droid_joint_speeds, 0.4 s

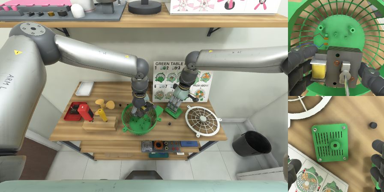R joints 104 35 -120 97 -66 8 16, 547 -211 126, 0 1 -100, -72 70 0, 106, tips 0 -63 145, 23 61 147, 0 61 147, -23 61 147. L joints 104 10 -116 100 -65 10 136, 486 20 133, 0 1 -100, -74 67 1, 60, tips 0 39 145, 23 -35 146, 0 -39 146, -23 -35 147. Torso joints 773. Base. Head 0 50. Camera 133 -1 695, 64 0 -77, 0 -100 0

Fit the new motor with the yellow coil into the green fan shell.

[0.00, 0.00, 0.00, 0.00, 0.00, 0.00, 0.00, 0.16, 0.000, 0.000, 0.000, 0.000, 0.000, 0.000, 0.000, 0.000, 0.000, 0.000, 0.000, 0.000, -0.06, -0.01, -0.02, -0.04, 0.04, -0.05, -0.02, 0.64, 0.000, 0.000, 0.000, 0.000, 0.000, 0.000, 0.000, 0.000, 0.000, 0.000, 0.000, 0.000, -0.001, 0.000, 0.000, 0.000, 0.00, 0.00]
